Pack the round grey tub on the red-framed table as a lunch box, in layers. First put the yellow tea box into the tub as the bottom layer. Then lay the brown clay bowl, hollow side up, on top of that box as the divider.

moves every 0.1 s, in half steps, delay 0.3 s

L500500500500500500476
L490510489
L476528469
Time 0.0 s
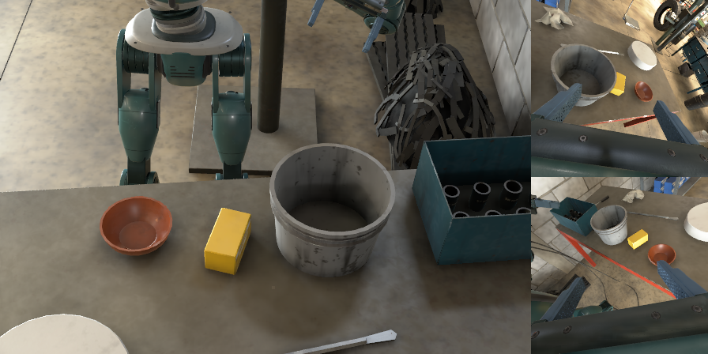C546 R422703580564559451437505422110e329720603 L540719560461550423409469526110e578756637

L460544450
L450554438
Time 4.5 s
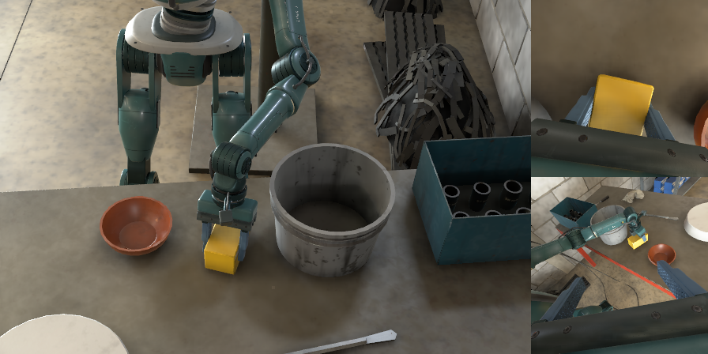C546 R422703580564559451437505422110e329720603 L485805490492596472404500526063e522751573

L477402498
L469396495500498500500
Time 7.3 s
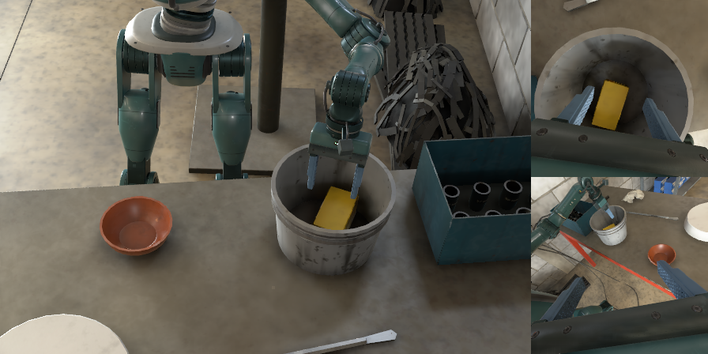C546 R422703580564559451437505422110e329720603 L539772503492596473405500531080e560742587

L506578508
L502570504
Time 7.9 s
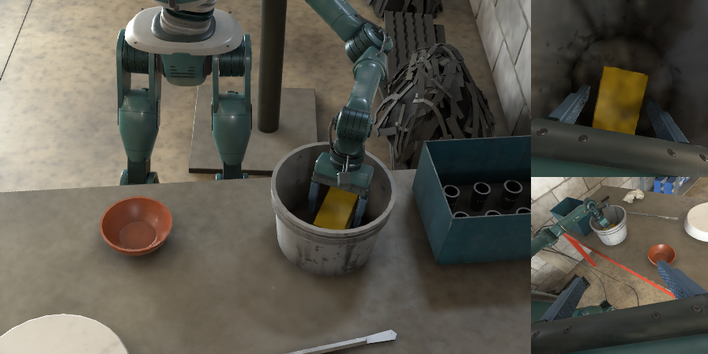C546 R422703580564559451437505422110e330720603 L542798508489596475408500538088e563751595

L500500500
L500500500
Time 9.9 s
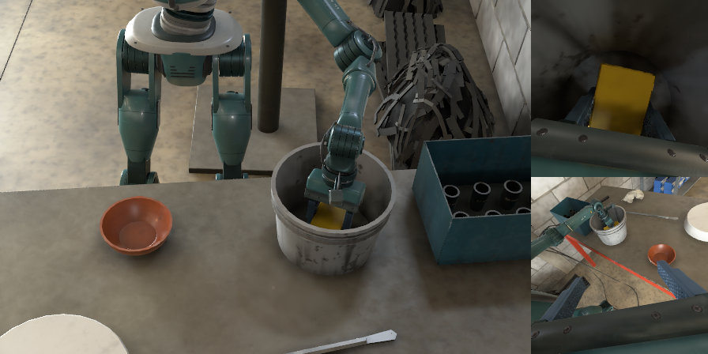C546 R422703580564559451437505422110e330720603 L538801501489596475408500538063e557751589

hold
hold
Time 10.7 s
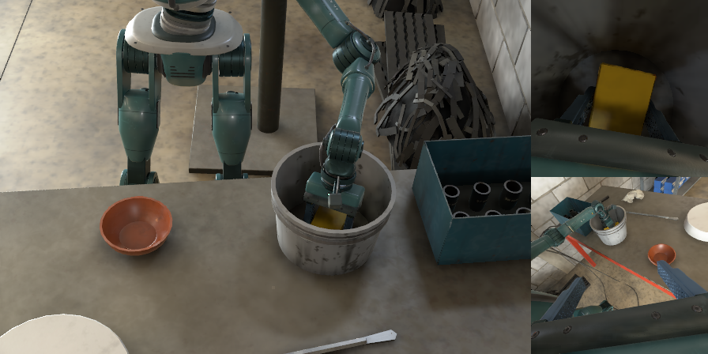C546 R422703580564559451437505422110e330720603 L538803501489596475408499538075e556752589

hold
hold
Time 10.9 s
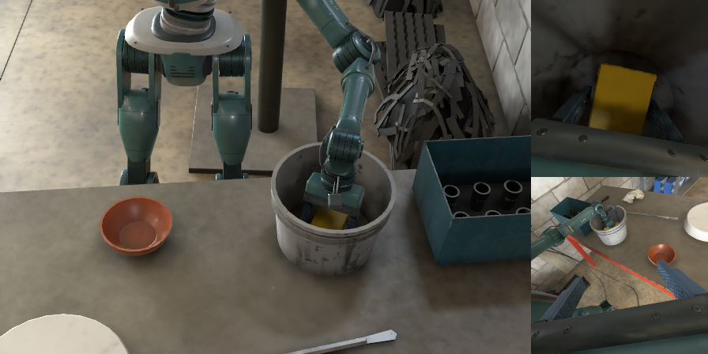C546 R422703580564559451437505422110e330720603 L538803501489596475408500538082e556752589

L500470500
L500436500
L500410500e507476492
L500398500
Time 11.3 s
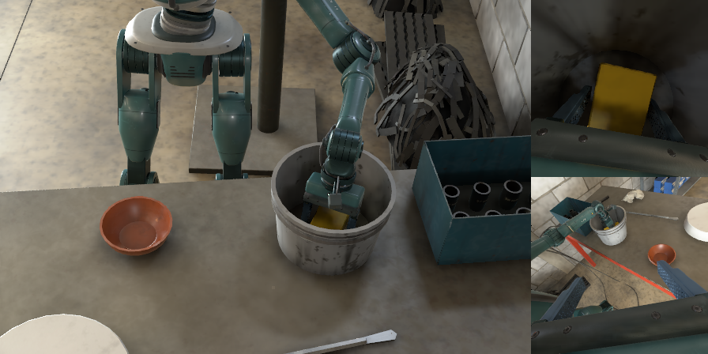C546 R422703580564559451437505422110e330720603 L538803501489596475408500538082e556752589

L498392501499502498500
L495392503500506496500
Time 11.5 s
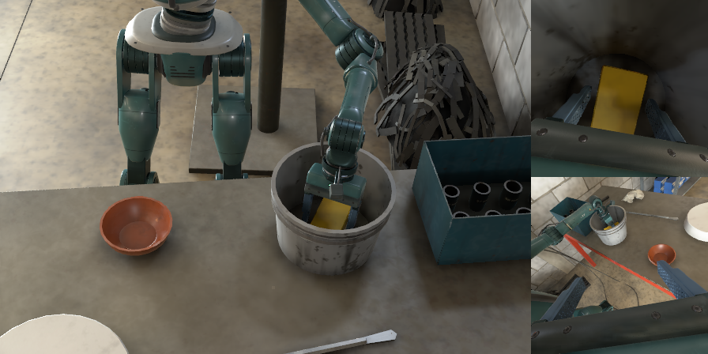C546 R422703580564559451437505422110e330720603 L538794501489596475408500538082e558750589

L475400508499518494500
L450414511497528490500
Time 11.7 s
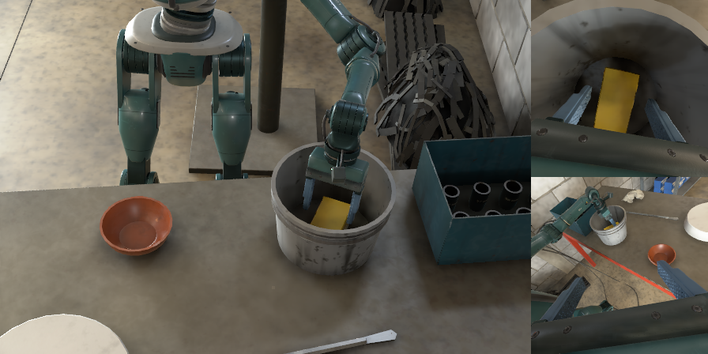C546 R422703580564559451437505422110e330720603 L538782501489596474408500539082e558747587

L425444519497532488500
L405474524496534487500
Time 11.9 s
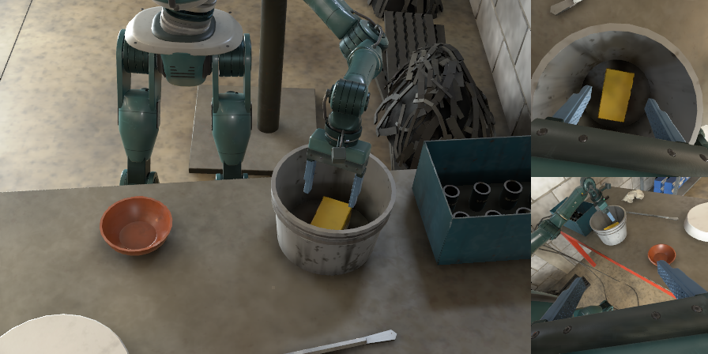C546 R422703580564559451437505422110e330720603 L537771501490596474409502542082e559742586

L397498525496534487500
L397510525498534486500
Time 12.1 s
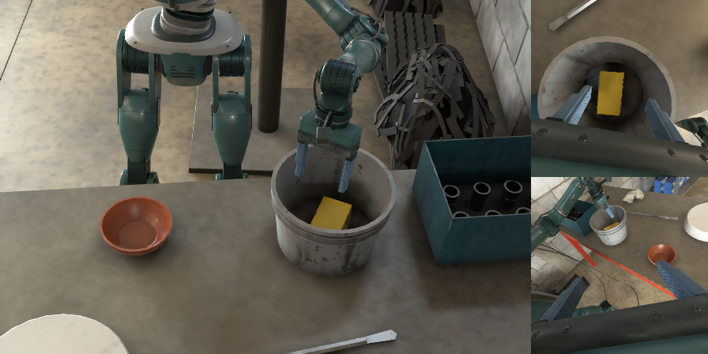C546 R422703580564559451437505422110e330720603 L530762503491596474415507552082e558738584

L397516525498534487500
L397518525497534488500e458516478
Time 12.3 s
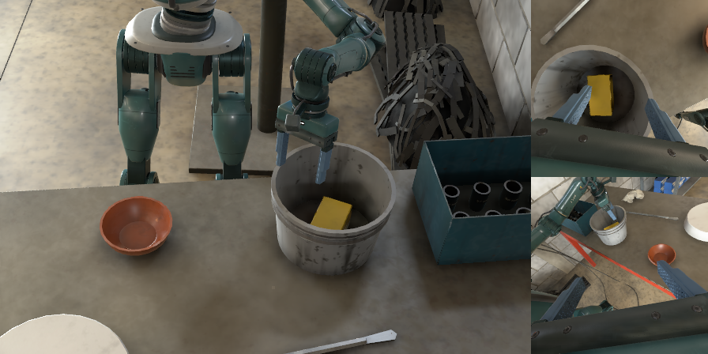C546 R422703580564559451437505422110e330720603 L519760506493596473423512563082e556738582

L397522525496534487500e454516478
L398526523496534487500e449514478
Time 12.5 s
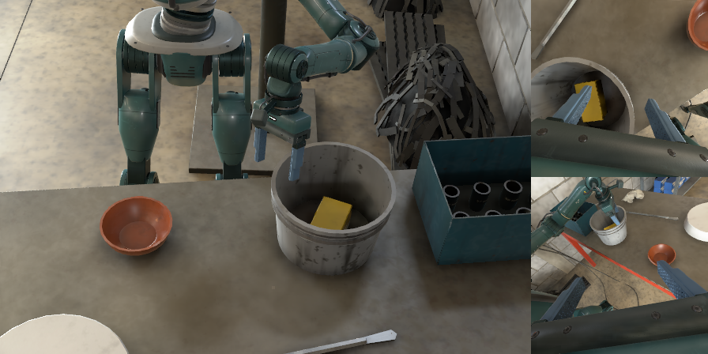C546 R422703580564559451437505422110e330720603 L508762509495596473433517572082e553739580

L400530522497534488500
L401538521497534488500
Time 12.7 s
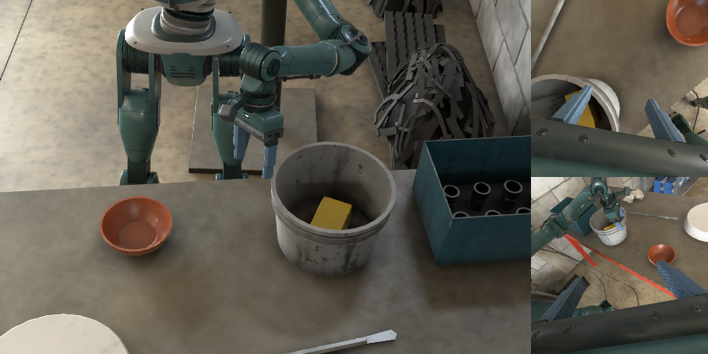C546 R422703580564559451437505422110e330720603 L496764512496596472444521580082e548740578

L403542520496534487500
L403546520496534487500
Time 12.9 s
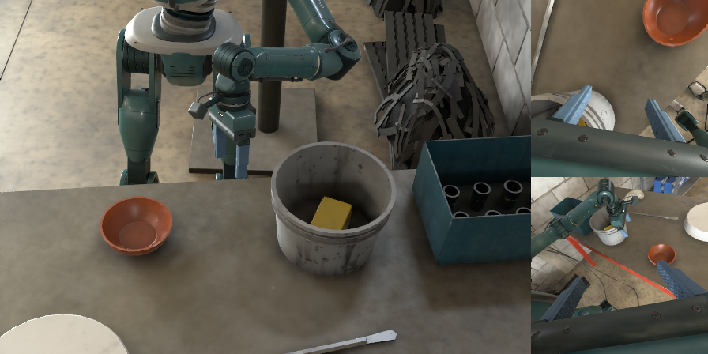C546 R422703580564559451437505422110e330720603 L485767515497596471456525586082e543742575

L406550517497534488500
L409554515497532488500
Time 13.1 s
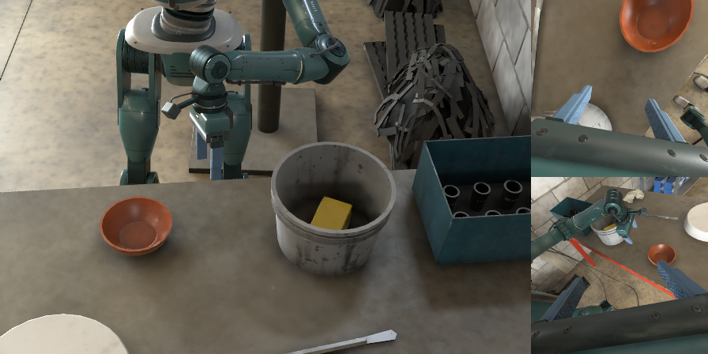C546 R422703580564559451437505422110e329720603 L474771518497595470469528591082e537743573

L412560516497528488500
L418560515497522493500
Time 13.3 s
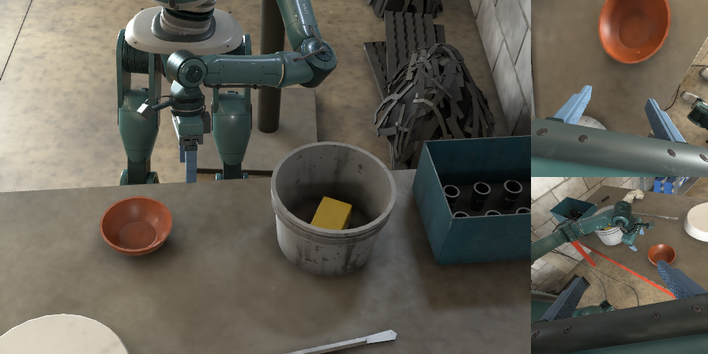C546 R422703580564559451437505422110e329720603 L464777520498595468482531593082e530744571

L435548512498514496500
L455534508e461518506
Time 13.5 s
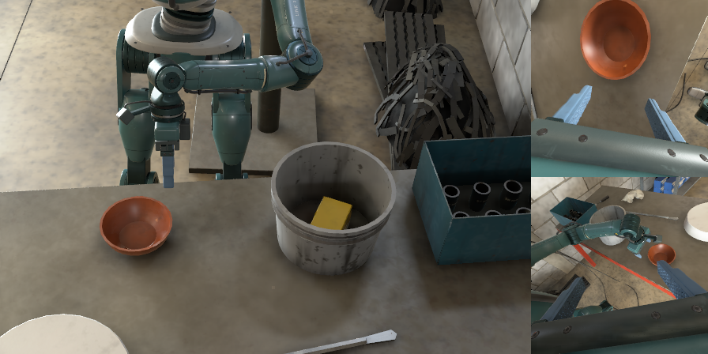C546 R422703580564559451437505422110e329720603 L454783522499594467495533594082e523745570

L478518504
hold
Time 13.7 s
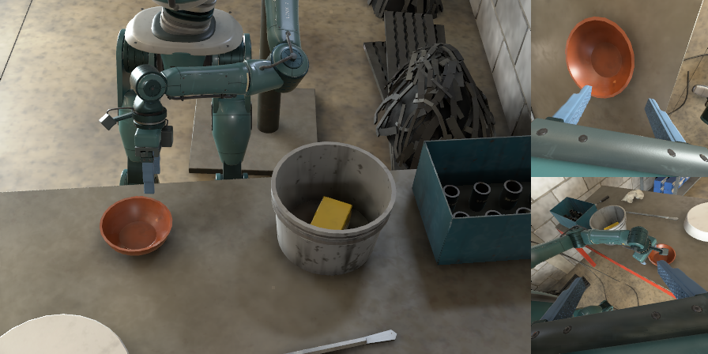C546 R422703580564559451437505422110e330720603 L445789523499594466503534594082e516747570

L500500500
hold
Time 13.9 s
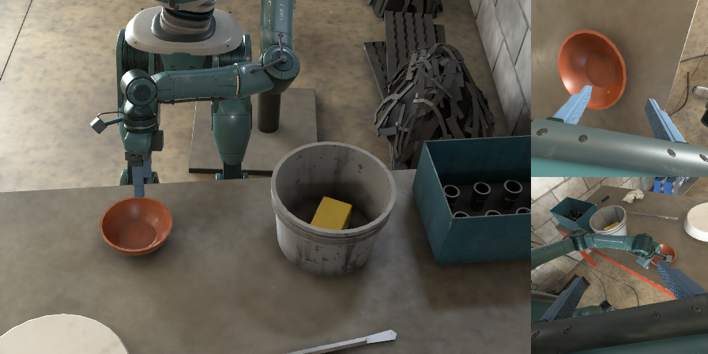C546 R422703580564559451437505422110e329720603 L441792524499594466504534594082e511749570

L500502500500500500460
L500516496500500500460
L499534489500500500460
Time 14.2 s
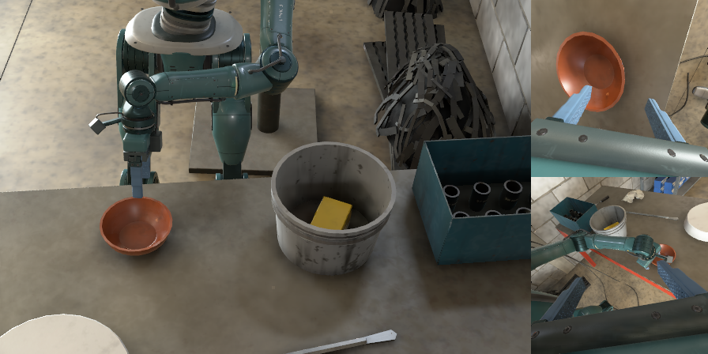C546 R422703580564559451437505422110e329720603 L441793524499594466504534594082e511749571

L498542487500500500465
L498542487
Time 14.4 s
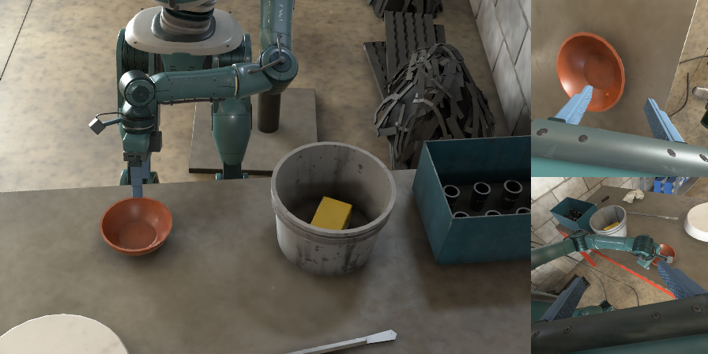C546 R422703580564559451437505422110e329720603 L441793524499594466504534594075e511749571

L497534490
L498524492
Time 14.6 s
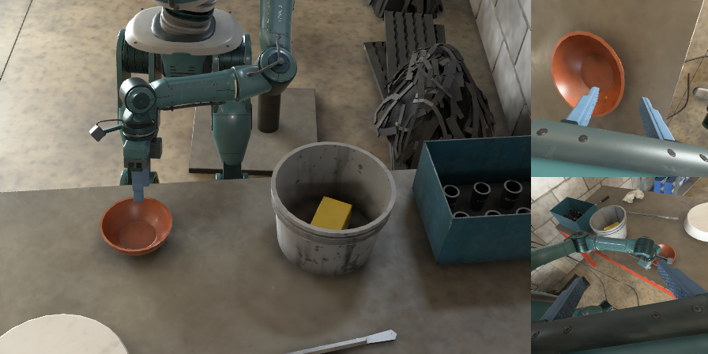C546 R422703580564559451437505422110e329720603 L441798523499594466504534594057e510751571

L500512496
hold
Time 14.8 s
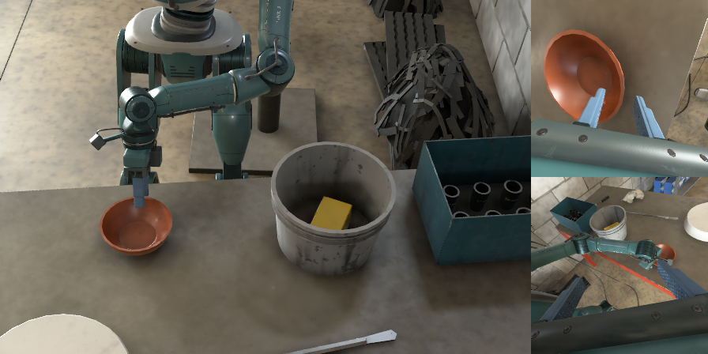C546 R422703580564559451437505422110e329720603 L440802522499594466503534594039e509752572

L500500500
hold
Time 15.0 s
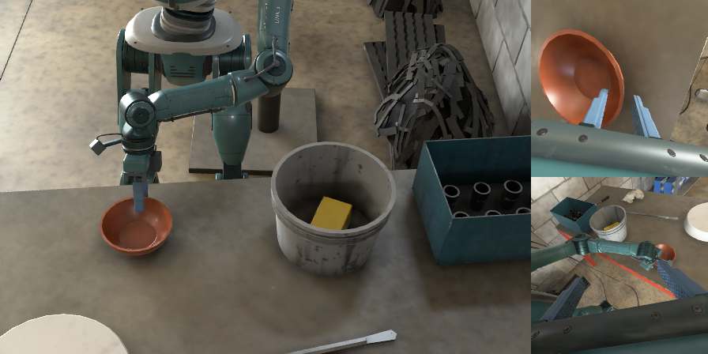C546 R422703580564559451437505422110e329720603 L440804521499594466503534594036e508753572

L500500500500500500464
hold
hold
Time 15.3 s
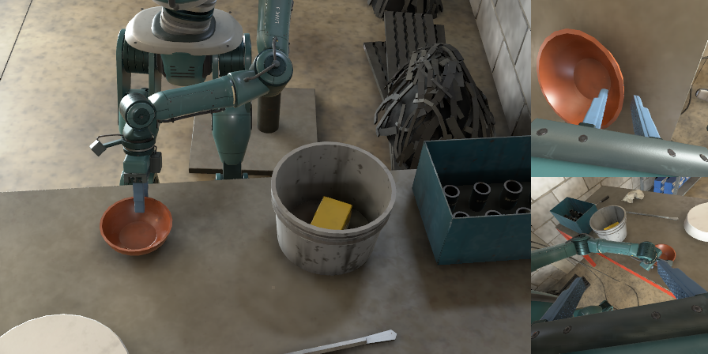C546 R422703580564559451437505422110e329720603 L440804521499594466503534594036e508753572

hold
hold
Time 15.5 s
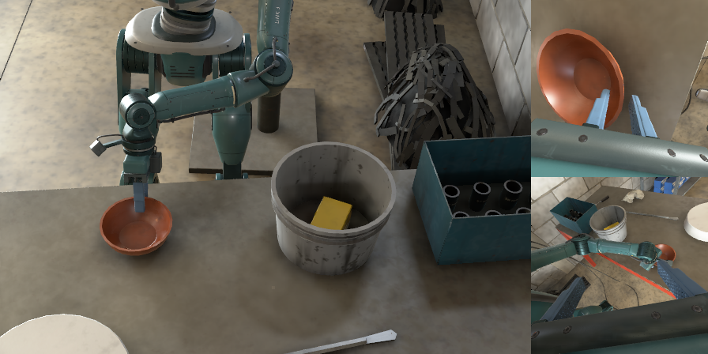C546 R422703580564559451437505422110e329720603 L440804521499594466503534594026e508753572

hold
hold
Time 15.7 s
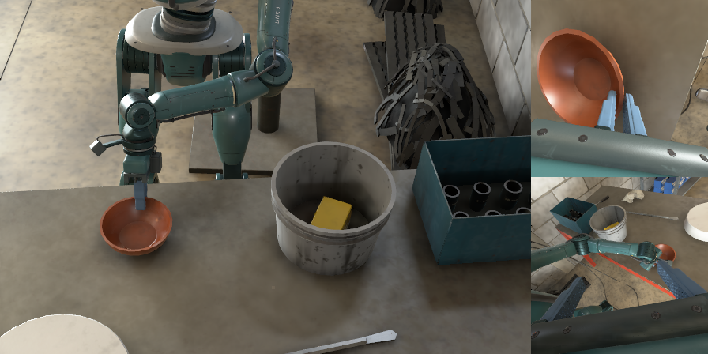C546 R422703580564559451437505422110e329720603 L440804521499594466503534594009e508753572

hold
L502470499
L508440498
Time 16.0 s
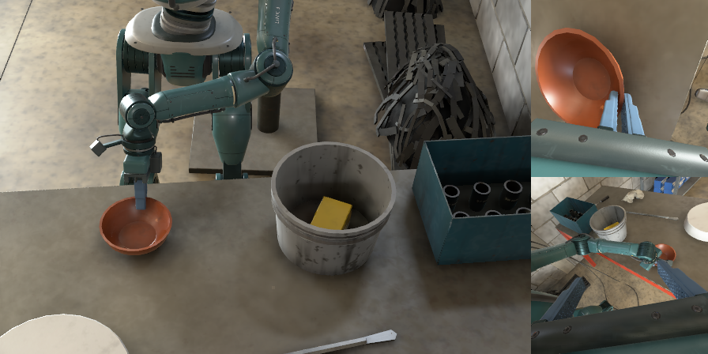C546 R422703580564559451437505422110e329720603 L440804521499594467503533594008e508753572

L526418499
L545410501
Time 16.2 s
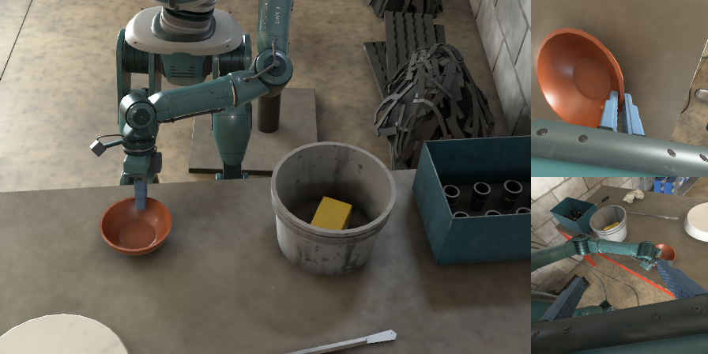C546 R422703580564559451437505422110e329720603 L440804521499594467503533594008e508753572

L555408500500502500500e551470491
L560410500502504499500
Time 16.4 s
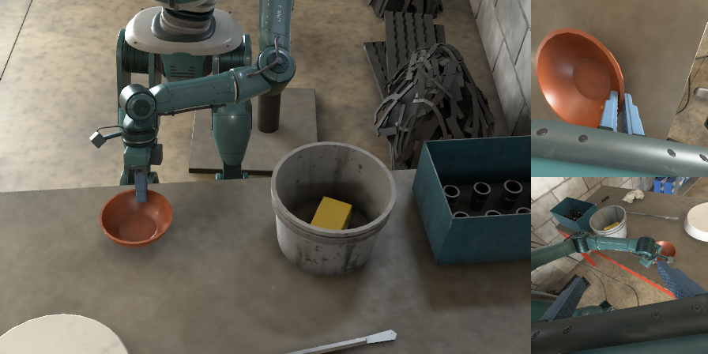C546 R422703580564559451437505422110e329720603 L442796521499594467504533594008e509750571

L564414500502506499500
L569416500
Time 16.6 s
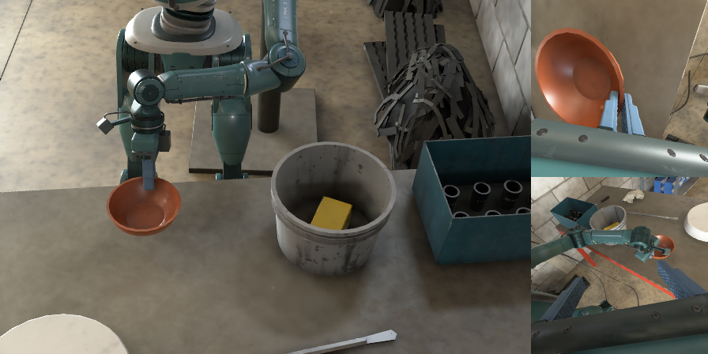C546 R422703580565559451437505422110e329720603 L447786521499594467504533594008e514747570

L576424501500504500500
L582432500502504499500
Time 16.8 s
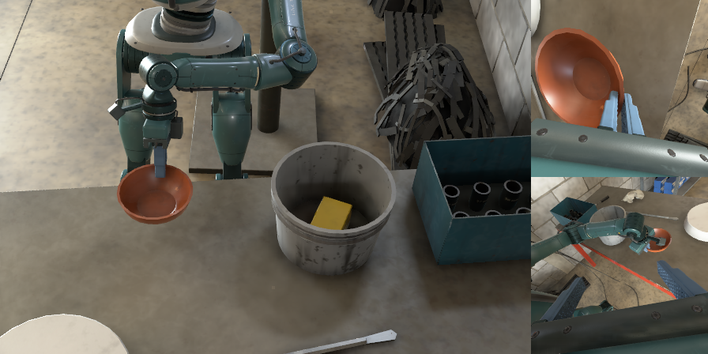C546 R422703580564559451437505422110e330720603 L454777521498595468506532595008e520743569

L589442499502504499500e574456515
L596452500503504501500
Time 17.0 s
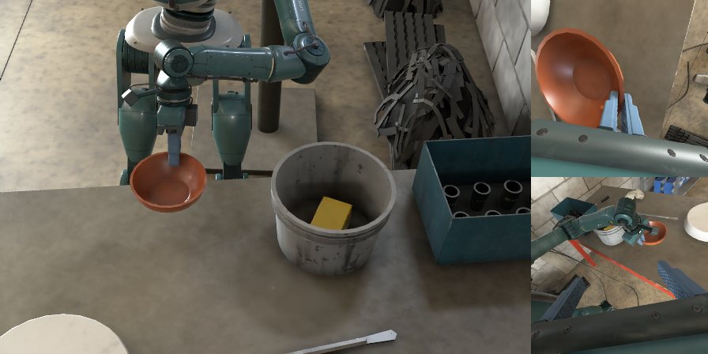C546 R422703580565559451437505422110e330720603 L462768521498595468507532595008e526739569

L600464501503504501500
L602476500502504499500
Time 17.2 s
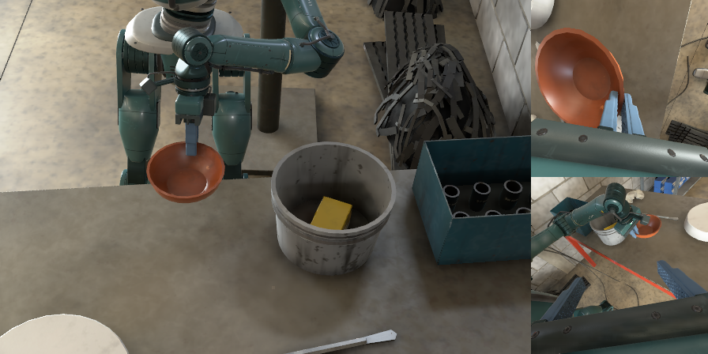C546 R422703580565559452437505422110e330720603 L471761521497595470509530595008e533736569

L605486501499504498500
L606494502500504500500
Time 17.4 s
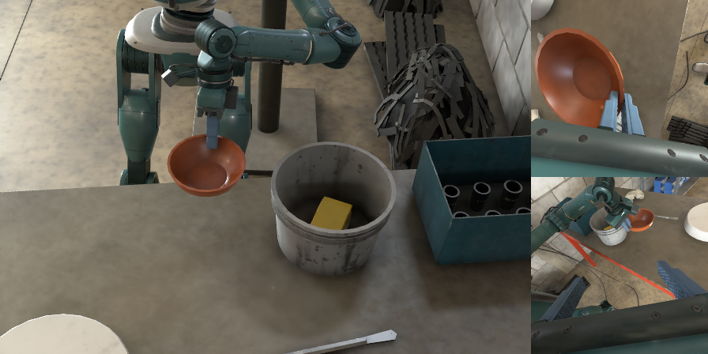C546 R422703580565559452437505422110e329720603 L482757521496596471511529595008e542731572

L606496502502506499500
L606498500502504499500
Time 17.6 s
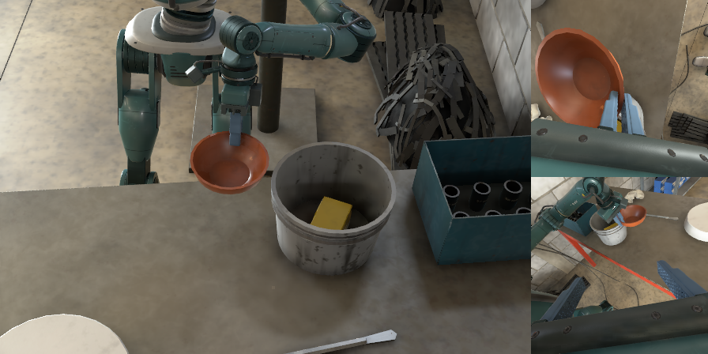C546 R422703580565559452437505422110e329720603 L493755520496596472513528595008e550730576

L606498500502504499500
L605500501
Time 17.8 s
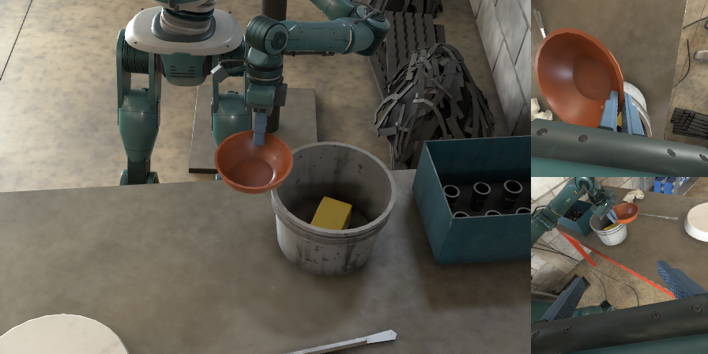C546 R422703580565559452437505422110e329720603 L505755520495596472515528595008e557730581

L605504501500502500500
L598510501500502500500
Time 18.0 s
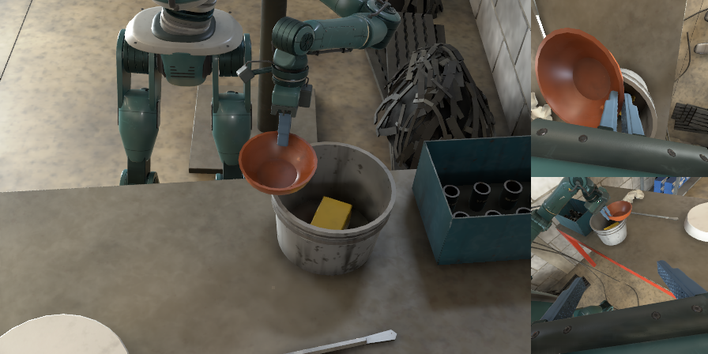C546 R422703580565559452437505422110e329720603 L517755520495596474517527595008e564729586

L573518500499502498500
L545524501
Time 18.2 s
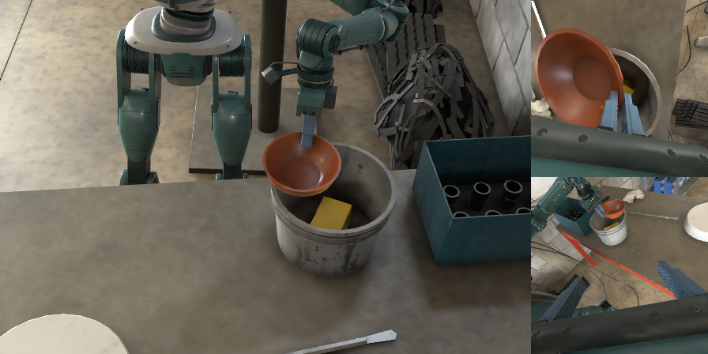C546 R422703580564559452437505422110e329720603 L528755520495597474518526595008e569728591

L521516501
hold
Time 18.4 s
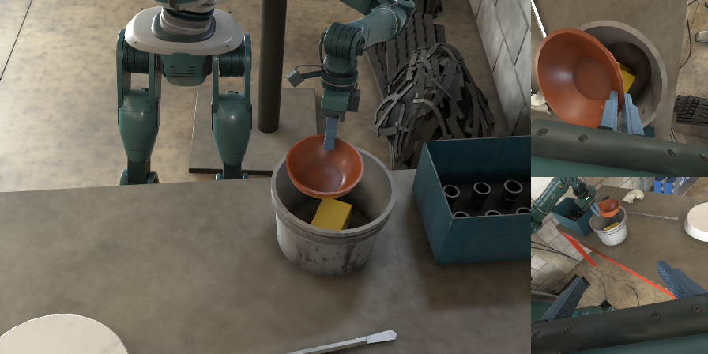C546 R422703580564559451437505422110e329720603 L539757520495597475519526595008e573728596

hold
hold
